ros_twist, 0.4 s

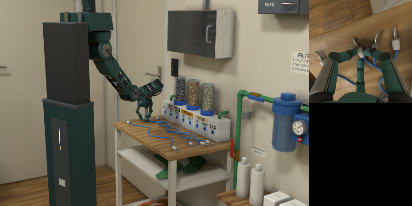R 574 122 17, 10 12 -99, 35 -93 -8, 21, tips 0 -18 153, 16 9 154, -17 10 152. Base. Camera -1219 -1370 662, 76 60 -23, 62 -78 0

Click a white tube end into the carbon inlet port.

twist: {linear: {x: 0.001, y: 0.000, z: -0.012}, angular: {x: 0.00, y: 0.00, z: 0.00}}
gripper: {position: 0.015}
thumb: {thumb_x: 0.000, thumb_y: 0.003, thumb_z: -0.004}
index: {index_x: -0.013, index_y: -0.006, index_z: -0.007}
middle: {middle_x: 0.015, middle_y: -0.008, middle_z: -0.006}
cmd_vel: {linear: {x: 0.000, y: 0.000}, angular: {z: 0.000}}
